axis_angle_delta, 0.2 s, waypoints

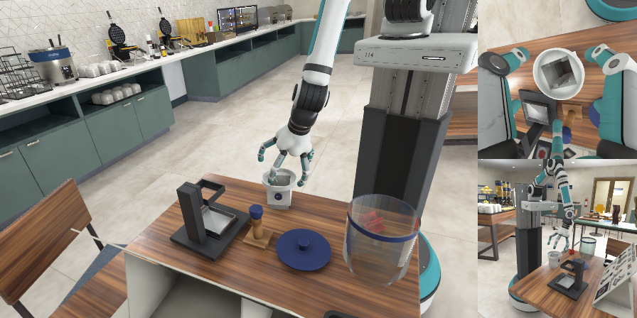R 551 -82 914, -4 -37 -93, 67 68 -30, 129, tips 0 -73 147, 69 -22 147, 42 59 147, -43 59 147, -69 -22 147. Base. Camera 1093 398 1347, -54 -69 -48, -75 65 -10

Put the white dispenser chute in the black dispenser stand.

position: 0.0 0.0 0.0; rotation: -0.08 0.75 0.66 0.3; gripper: 13.0; thumb: 0.0 0.0 0.0; index: 0.0 0.0 0.0; middle: 0.0 0.0 0.0; ring: 0.0 0.0 0.0; little: 0.0 0.0 0.0
base: 0.0 0.0 0.0
